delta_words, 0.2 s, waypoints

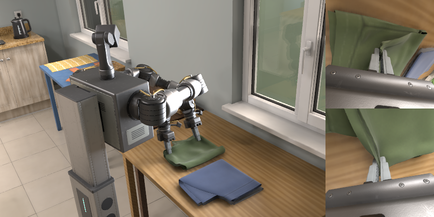R -47 1035 1636, 10 98 -15, 54 -18 -82, 6. L 120 1030 1741, 25 89 -38, 49 -45 -75, 6. Base. Camera 1836, -3 43 90, 100 8 0

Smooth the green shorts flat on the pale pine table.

R left 2 away 5 tipaway 0 close 6 L left 1 away 2 tipnear 1 close 6 B500500500
